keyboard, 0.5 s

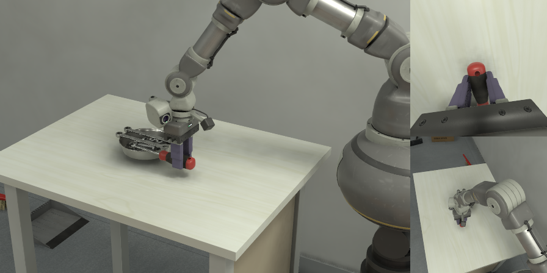R -53 826 1582, 0 100 0, -50 0 -87, 33. Camera 871, 0 43 90, 100 -1 0

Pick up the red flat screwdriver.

> d33 f1 w57 x8
